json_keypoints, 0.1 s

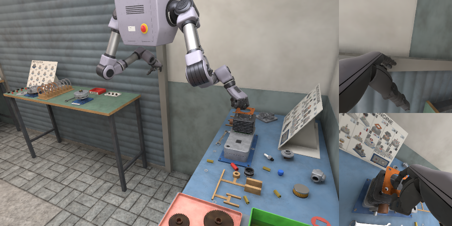R 161 -476 192, -1 1 -100, -15 -99 -1, 6, tips 16 30 109, 22 57 110, 5 45 63, -12 43 55, -28 40 50. L 344 282 285, 24 63 -74, -96 26 -8, 96, tips 15 12 123, 26 -105 124, 5 -106 125, -16 -106 122, -40 -102 103. Base. Camera -955 -845 707, 72 55 -42, 59 -81 -6
{"right": {"points": [162.2, -477.1, 311.6, 163.2, -462.8, 191.7, 159.4, -488.4, 191.4], "thumb": [15.8, 30.4, 108.8], "index": [21.8, 57.4, 110.0], "middle": [5.0, 45.3, 62.7], "ring": [-11.8, 42.6, 55.5], "little": [-27.8, 40.2, 50.4]}, "left": {"points": [315.7, 205.7, 373.5, 288.4, 296.8, 280.1, 399.9, 266.4, 289.9], "thumb": [15.0, 12.0, 123.1], "index": [25.9, -105.4, 124.4], "middle": [5.0, -106.2, 125.3], "ring": [-16.1, -106.3, 121.7], "little": [-39.7, -102.0, 103.2]}, "base": [0.0, 0.0, 0.000]}

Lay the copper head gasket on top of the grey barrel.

{"right": {"points": [162.3, -477.1, 307.6, 163.0, -465.8, 187.8, 160.2, -485.6, 187.5], "thumb": [18.8, 43.6, 102.7], "index": [20.8, 45.0, 102.4], "middle": [5.0, 44.9, 63.0], "ring": [-11.6, 42.3, 55.8], "little": [-27.5, 40.2, 50.3]}, "left": {"points": [315.8, 205.6, 373.6, 288.6, 296.8, 280.2, 400.1, 266.3, 290.0]}, "base": [-0.1, 0.0, 0.000]}
